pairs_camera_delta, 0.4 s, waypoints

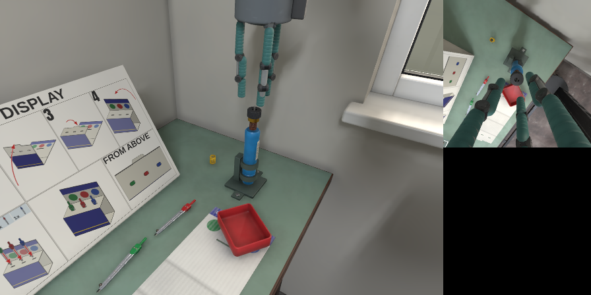R 70 -112 574, -1 83 56, 77 -35 54, 46. Base. Camera 1258, 2 -83 -56

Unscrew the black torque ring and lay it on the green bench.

position x=-2 y=+31 z=+22 rotation rx=+0.2 ry=+3.3 rz=+2.3 grip=-7
